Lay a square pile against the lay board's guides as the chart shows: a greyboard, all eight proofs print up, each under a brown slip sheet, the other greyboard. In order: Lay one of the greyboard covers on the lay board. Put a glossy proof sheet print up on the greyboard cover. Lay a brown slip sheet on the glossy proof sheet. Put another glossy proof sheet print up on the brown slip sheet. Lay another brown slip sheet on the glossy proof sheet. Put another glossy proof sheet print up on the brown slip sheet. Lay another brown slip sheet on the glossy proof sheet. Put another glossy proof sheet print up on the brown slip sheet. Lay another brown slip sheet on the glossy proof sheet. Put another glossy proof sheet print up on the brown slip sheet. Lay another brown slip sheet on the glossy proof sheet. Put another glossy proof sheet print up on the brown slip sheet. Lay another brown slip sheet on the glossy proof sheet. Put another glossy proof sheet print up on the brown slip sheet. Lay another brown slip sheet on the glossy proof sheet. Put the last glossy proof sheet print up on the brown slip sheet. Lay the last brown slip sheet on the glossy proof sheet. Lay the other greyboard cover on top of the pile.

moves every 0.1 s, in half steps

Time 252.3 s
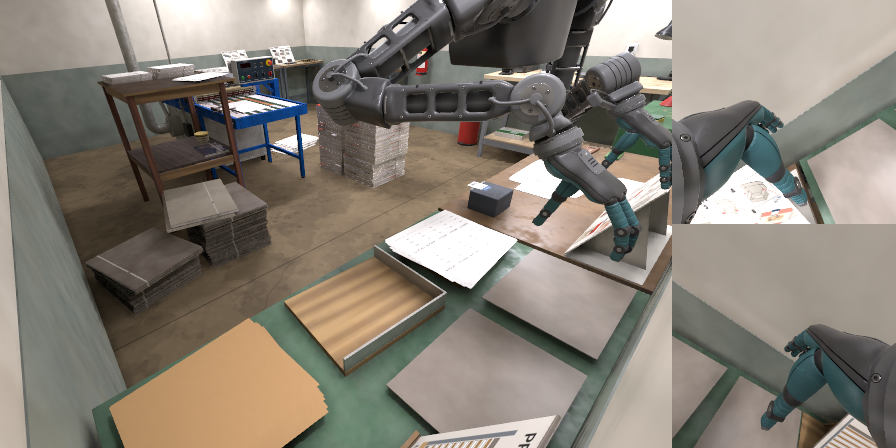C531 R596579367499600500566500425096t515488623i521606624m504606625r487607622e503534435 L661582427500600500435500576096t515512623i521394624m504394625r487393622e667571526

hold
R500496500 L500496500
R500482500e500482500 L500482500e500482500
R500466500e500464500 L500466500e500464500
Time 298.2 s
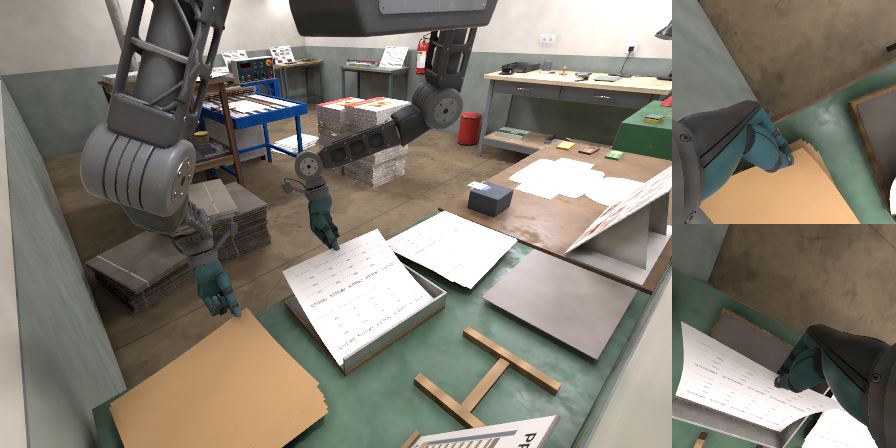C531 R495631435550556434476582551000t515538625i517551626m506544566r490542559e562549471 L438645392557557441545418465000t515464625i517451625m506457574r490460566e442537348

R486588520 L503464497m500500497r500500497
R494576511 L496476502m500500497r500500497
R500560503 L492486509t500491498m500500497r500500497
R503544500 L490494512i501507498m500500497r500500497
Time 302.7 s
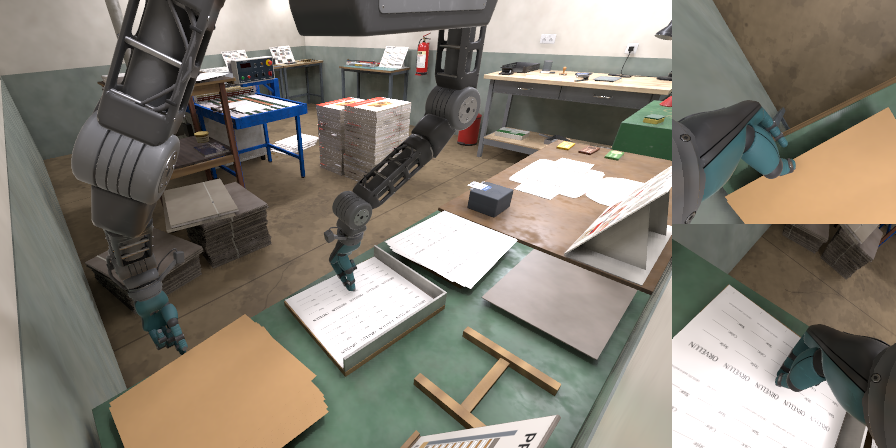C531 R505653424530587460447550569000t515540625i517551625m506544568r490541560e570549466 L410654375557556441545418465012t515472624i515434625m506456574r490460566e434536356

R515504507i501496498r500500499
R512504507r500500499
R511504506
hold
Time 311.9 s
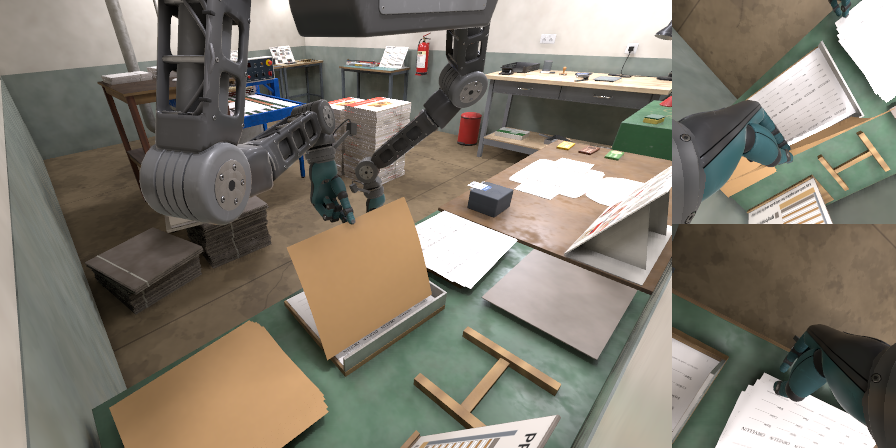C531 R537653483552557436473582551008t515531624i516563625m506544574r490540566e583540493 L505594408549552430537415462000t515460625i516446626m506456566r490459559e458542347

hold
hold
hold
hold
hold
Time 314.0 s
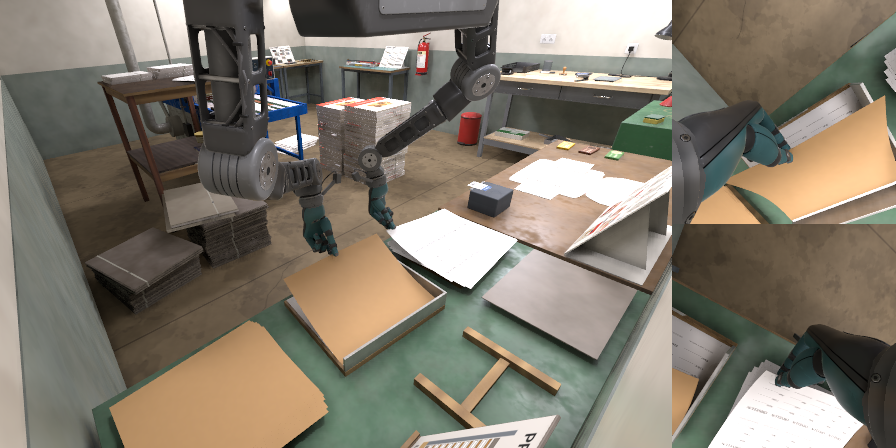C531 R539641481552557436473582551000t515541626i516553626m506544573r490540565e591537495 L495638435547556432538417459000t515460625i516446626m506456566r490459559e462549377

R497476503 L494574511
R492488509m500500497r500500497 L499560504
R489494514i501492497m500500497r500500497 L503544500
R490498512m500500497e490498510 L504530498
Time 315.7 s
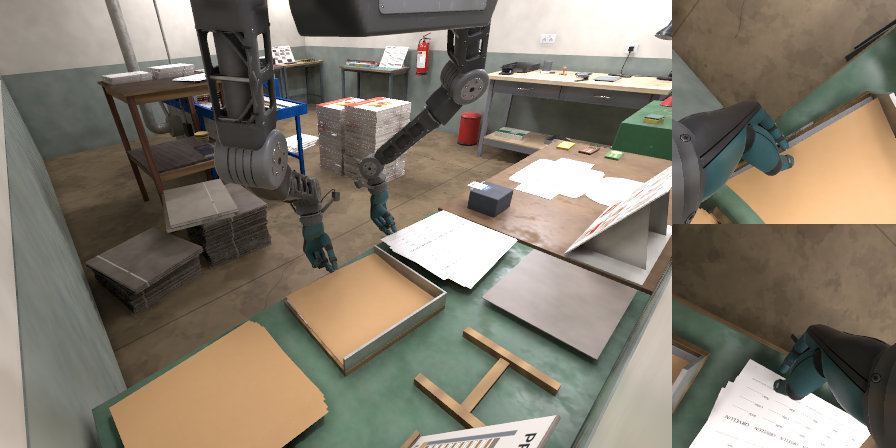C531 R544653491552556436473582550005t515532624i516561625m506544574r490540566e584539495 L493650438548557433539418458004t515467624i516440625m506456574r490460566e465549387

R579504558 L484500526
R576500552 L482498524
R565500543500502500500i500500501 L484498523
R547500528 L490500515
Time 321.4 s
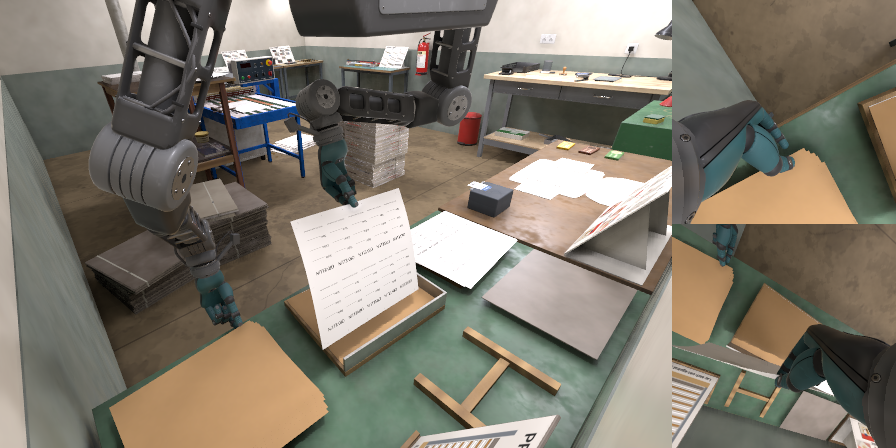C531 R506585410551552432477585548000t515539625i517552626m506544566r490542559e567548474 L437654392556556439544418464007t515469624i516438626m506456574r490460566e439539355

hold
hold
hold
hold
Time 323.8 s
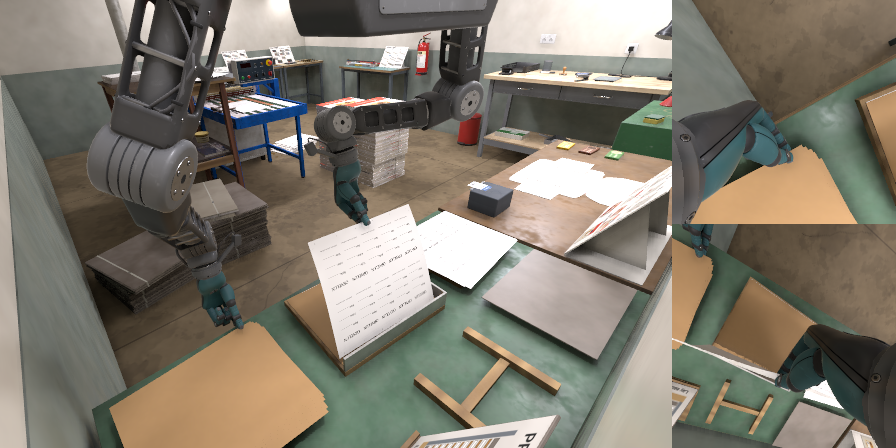C531 R512600417550556434475582551000t515539625i517551626m506544566r490542559e575547479 L439653390556556439544418464000t515460625i517446626m506456574r490460566e440539353

R446556556e459498518 L497482500t501491497i501508497m500500497r500500498
R446562559 L498474499r500500497
R450572557 L503464497m500500497r500500497
R458582548 L504458495m500500497r500500497
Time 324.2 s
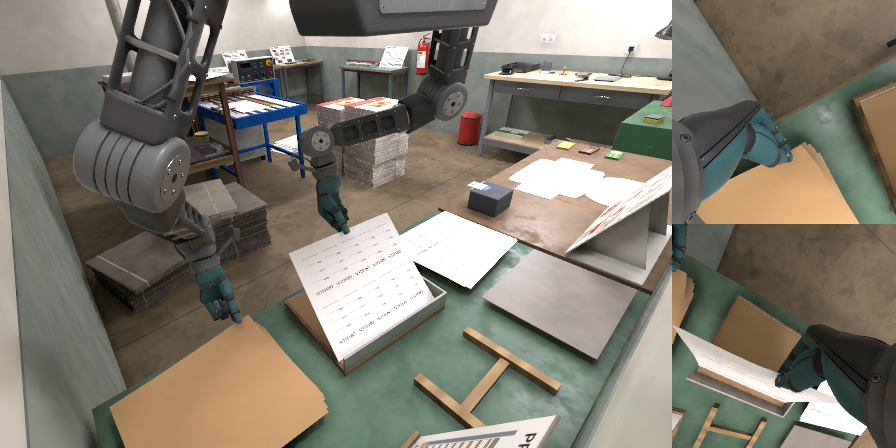C531 R501614429551556434475582551000t515539625i517551626m506544566r490542559e566546482 L438648391556557439544418464000t515459625i516447626m506456571r490460563e438536349

R465590539 L505458494m500500497r500500497
R473594532 L501464498m500500497
R480592525 L497476503m500500497r500499498
R485588519 L488486511
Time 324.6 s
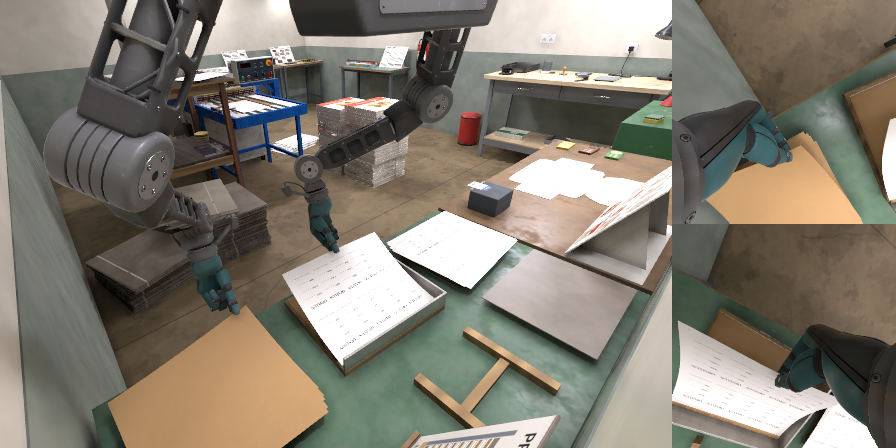C531 R495634436551555434475583551000t515539625i517551626m506544566r490542559e556547478 L439641390556557439544418464000t514459625i516447626m506456568r490460560e436533344

R494576511 L489494514r500499499
R501560506 L491498511r500499499
R504544501 L495500506
R504532498
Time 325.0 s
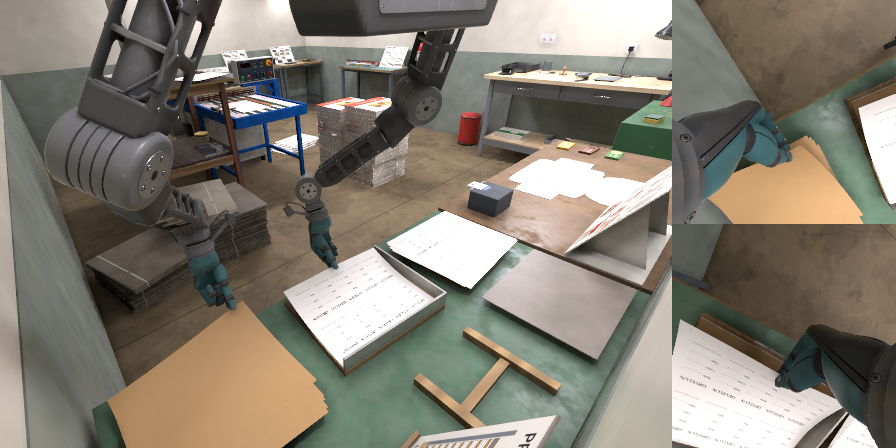C531 R494648438550556434475583551000t515539625i517551626m506544566r490542559e549546473 L437640392556556439544418464000t514459625i516447626m506456566r490458559e436533346

R503518500
hold
hold
hold
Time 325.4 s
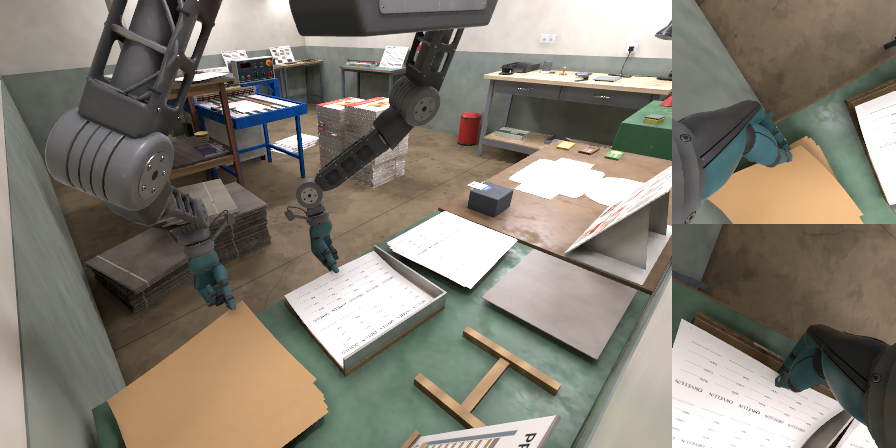C531 R495650438550556434475582551000t515539625i517551626m506544566r490542559e548546472 L437640392556556439544418464000t514459625i516447626m506456566r490458559e436533346

hold
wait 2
R501498498 L499514502
R500496500t501506498i501496499m500500501r500500501 L497530503t501496498i501505498m500500501r500501501
R499494502t501499499i500503500m500500505r500499504 L495550506t501503499i500498499m500500505r500501504
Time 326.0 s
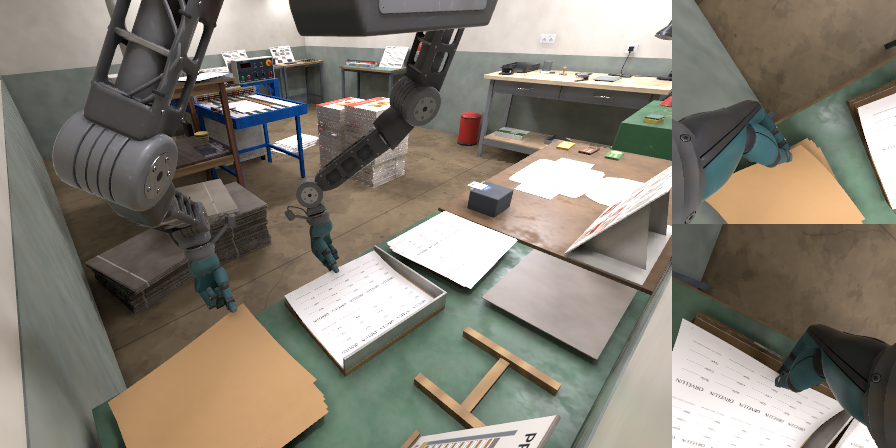C531 R495649438550556434475582551000t515539625i517552626m506544567r490542559e548546473 L436643392556556439544418464000t514459625i516447626m506456567r490458559e436535348

R496496502t500495499i499508500m500500506r500499505 L487562503t501508500i499493500m500500506r500501506
R494498508t500494499i499509499m500500506r500499505 L470552483t501508500i499492500m500500505r500501506
R490500512t500495500i499508499 L451530459502498501500t500507500
R483500517t500498500i499504500e485494511 L434512438t500503500m500500502
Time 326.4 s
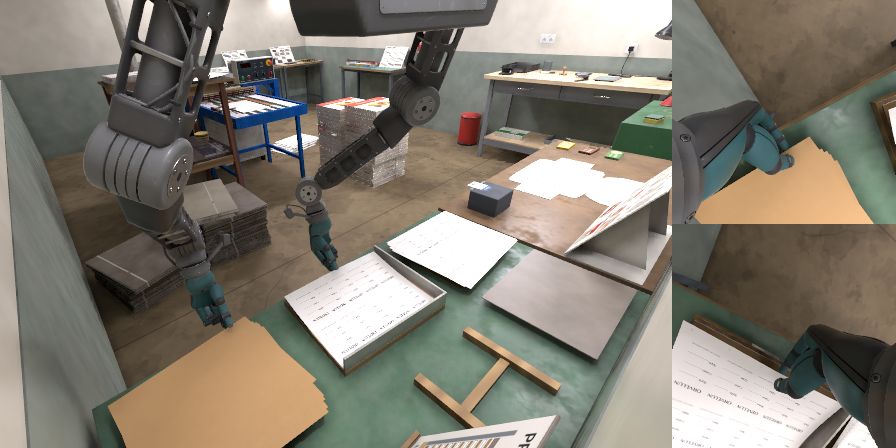C531 R494649439550556434475582551003t515534624i516560625m506544574r490540565e547546473 L430653389556556439544417465004t515467624i516439625m506456573r490460566e437538355

R482500522r500500501e481494513 L431504430i500499500
R484500526e482494509 L438502433
R484498523i500499500e483494504 L449500442t500499500
R489500517e489494501 L463500457500498500500
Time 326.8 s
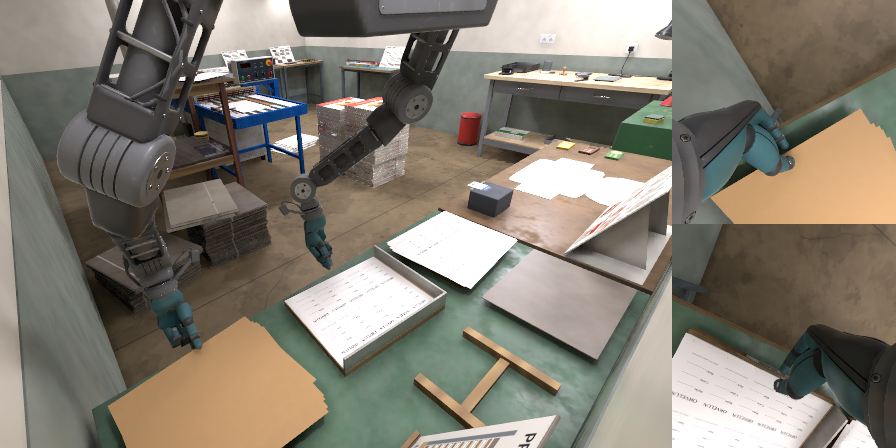C531 R490649444550556434475582551004t515533624i515561626m506544574r490540566e543545475 L417654374556556440544418465006t515468624i516439625m506456574r490460566e433535351

R494500508e492496501 L478500474
R497500503 L489500488
R497500503 L495500496
L498500499
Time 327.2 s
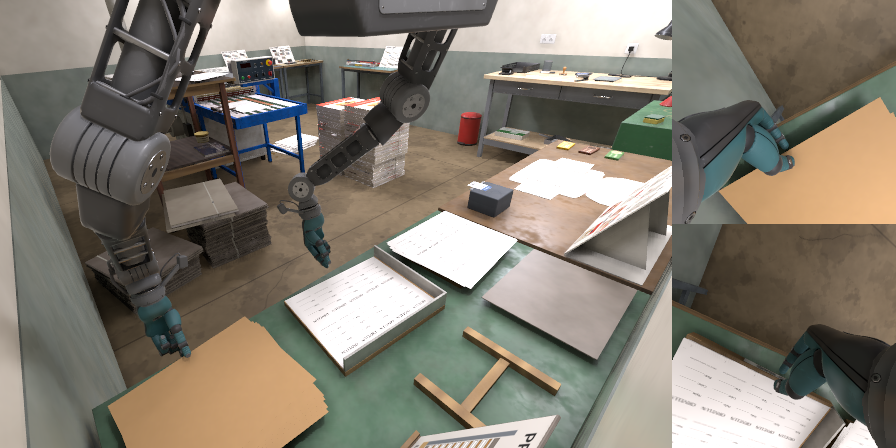C531 R489649445550556434475582551004t515533624i516560626m506544574r490540566e542544475 L414654371557556440545418465005t515467624i516439625m506456574r490460566e432534351

hold
hold
hold
R508496491507500504500t500504500i501495500
R518492478514500509500
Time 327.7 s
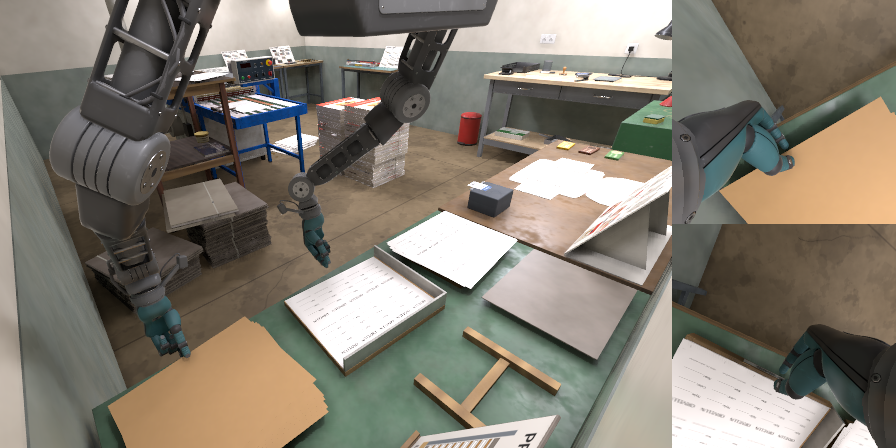C531 R489649445550558436474581553002t515534624i516559626m506544574r490540566e544545475 L414654371557556440545418465005t515467624i516439625m506456574r490460566e432534351

R529488465518500512500t500504500i501494500
R534488456522500518500t500504500i500494500
R539490447523498522500t500504500
R544496443523496522500t500504500
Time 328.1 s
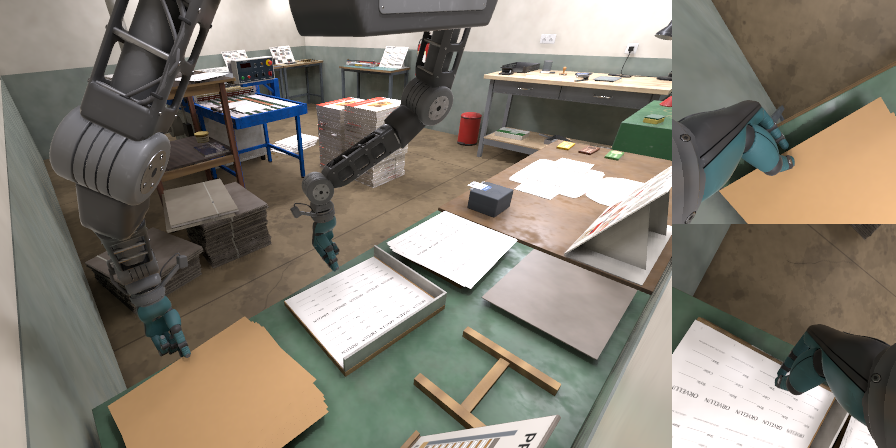C531 R496647437542573446464567564000t515539624i516552626m506544574r490540566e558547475 L414654371557556440545418465005t515467624i516439625m506456574r490460566e432534351

R543504442519494524500t500504500
R541508443517490524500t500504498i501494498m500500499r500500499
R534514456512490517500t500504498m500500497r500500497e527502486
R521518471508492512500
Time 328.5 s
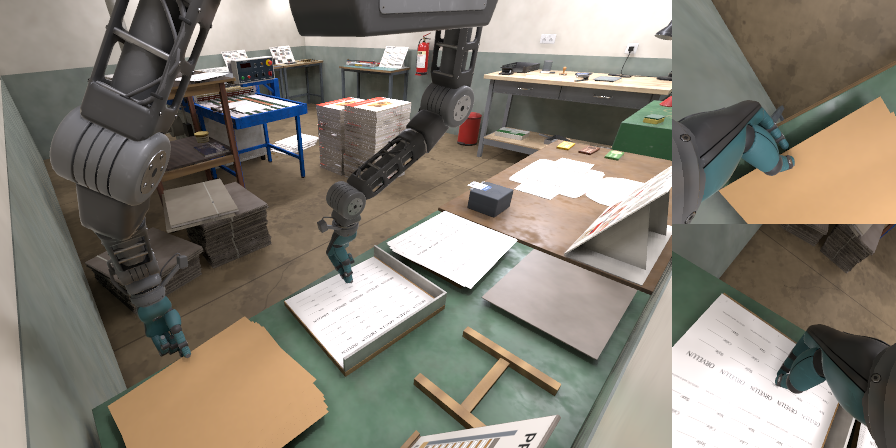C531 R504649425532585458450552569000t515540624i517551625m506544573r490540565e568548472 L414654371557556440545418465005t515467624i516439625m506456574r490460566e432534351

R506524489m500500497r500500497
R504524495m500500497r500501497
R500516503
R499508502
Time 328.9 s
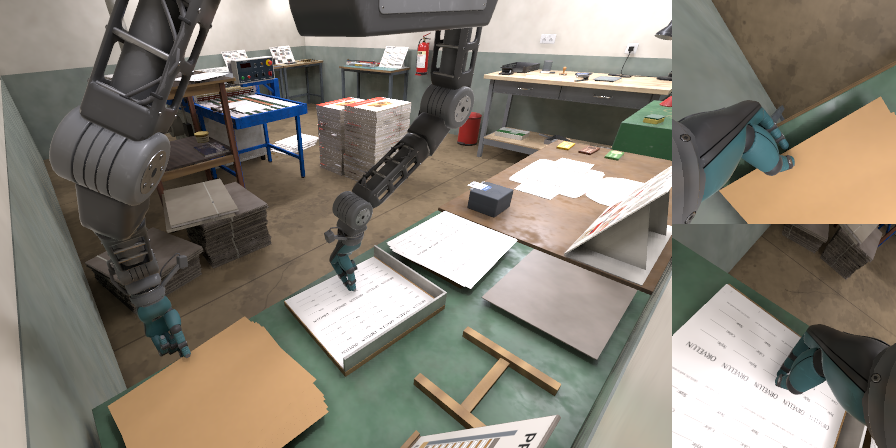C531 R505653424530587461447550569000t515539624i517550625m506544569r490541561e567549469 L414654371557556440545418465005t515467624i516439625m506456574r490460566e432534351

R503504503t501507498i501494498m500500499r500500499
R507502504m500500498r500500499
R511502506r500500499
R512502507r500500499
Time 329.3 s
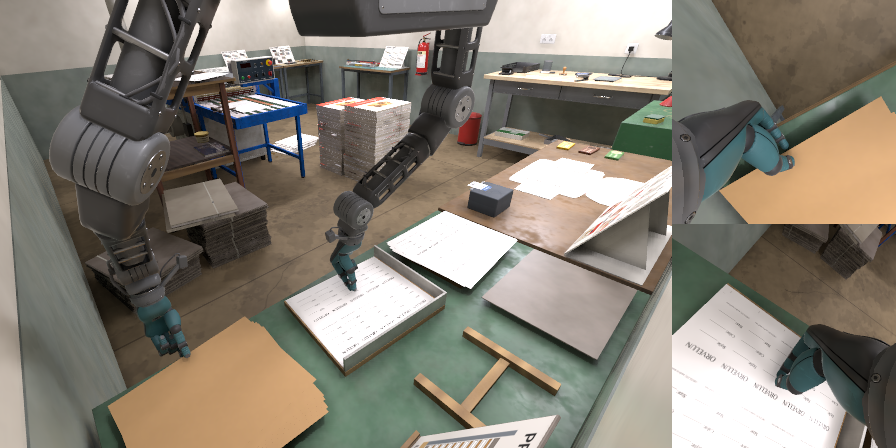C531 R506653425530587460447550569000t515539624i517549625m506544567r490541560e568549470 L414654371557556440545418465005t515467624i516439625m506456574r490460566e432534351

R511502509m500500499
R509502508
hold
hold
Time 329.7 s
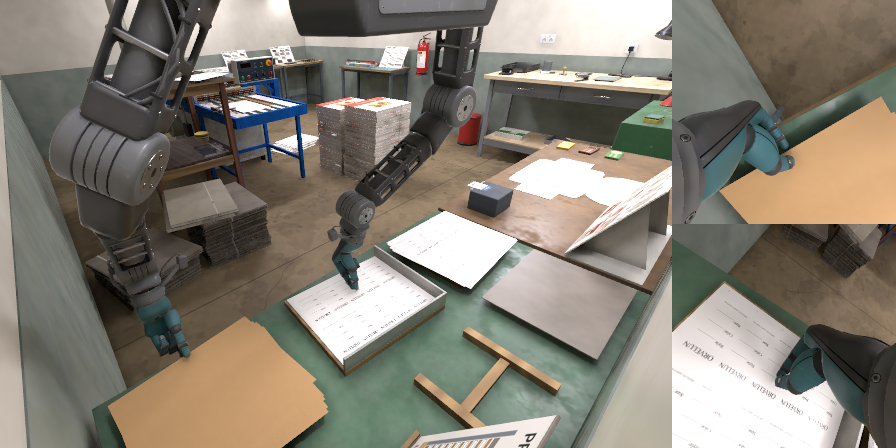C531 R507653426530587460447550569000t515539624i517549625m507544566r490541559e569549471 L414654371557556440545418465005t515467624i516439625m506456574r490460566e432534351

R506496502
R506486502
R502476501
R496472502
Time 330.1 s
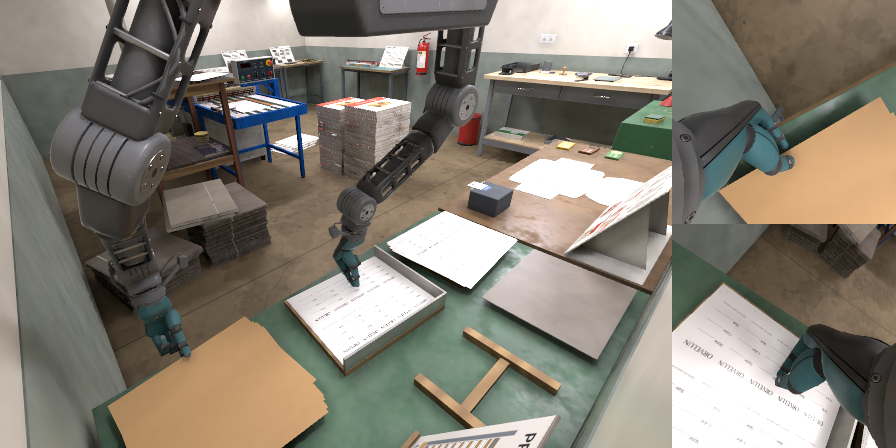C531 R508650426530587461447550569000t515540624i517550625m507544566r490541559e571548472 L414654371557556440545418465005t515467624i516439625m506456574r490460566e432534351

R488476508498504496500
R478486518495506491500t501505499i501496499
R462494531488508483500m500500501e459498515
R450498545484510479500t500504499r500500501
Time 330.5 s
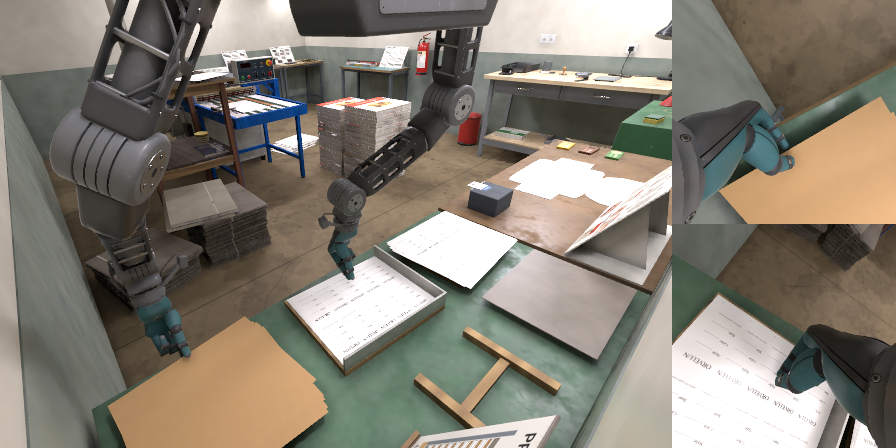C531 R503647429534583456454556569000t515540624i517551626m507544566r490541559e567548474 L414654371557556440545418465005t515467624i516439625m506456574r490460566e432534351

R447500552481510476500m500500501
R451504550478506477500m500500501
R456508550475502480500
R461512548476500482500
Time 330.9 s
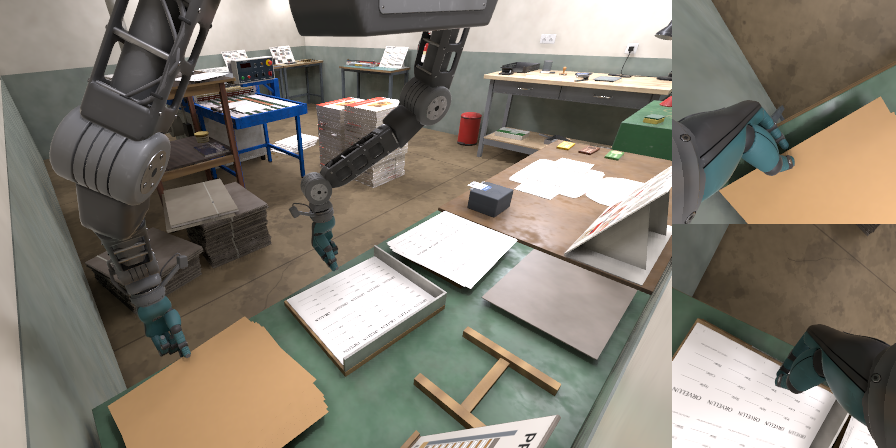C531 R493647440545568442468573560000t515539625i517551625m506544568r490541560e553547476 L414654371557556440545418465005t515467624i516439625m506456574r490460566e432534351

R471512538480500486500i500497498
R480508525485500490500t500504498i500497499
R491506514492500494500
Ri501496499
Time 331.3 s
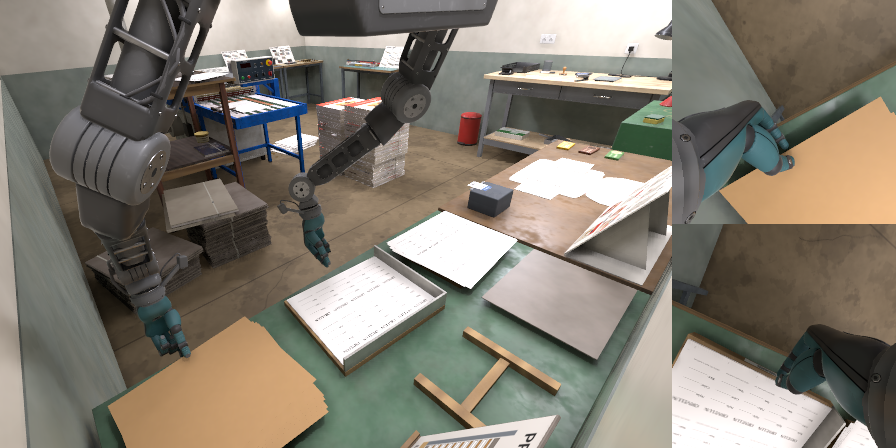C531 R489649445550556434475582551000t515540624i517552626m506544568r490541560e542544475 L414654371557556440545418465005t515467624i516439625m506456574r490460566e432534351

hold
hold
hold
hold
R510500510t500502499i500498499m500500501r500500501 L499500494500496500500t500495500i500504500
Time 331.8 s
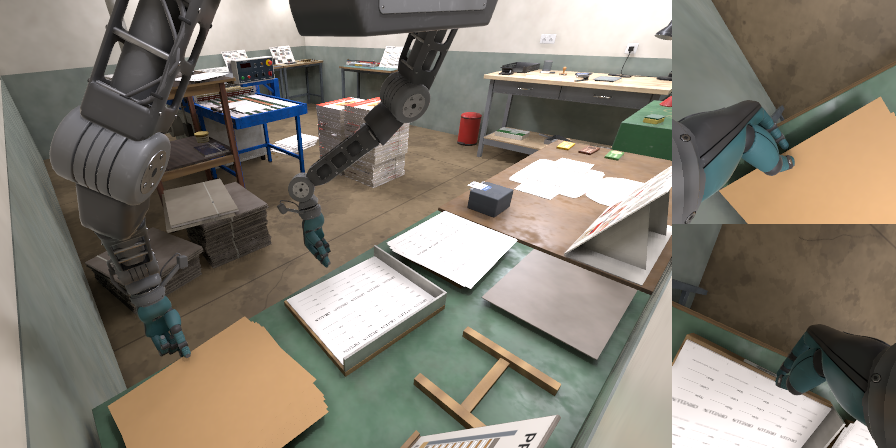C531 R489649445550557434475582551000t515540624i517551626m506544568r490541560e542544475 L414654371557556440545418465005t515467624i516439625m506456574r490460566e432534351

R521500525t500497500i499504500m500500503r500499503 L499500492500494500500
R539500540500498500500t500492500i498511501m500500505r500499505 L499500492t500495500i501505500
R554500555500496500500t500491500i498512500m500500505r500499505e554500545 L500500497500498500500t500496500i501505500
R570500566500496500500i499508500r500500503 Lt500496500i501505500
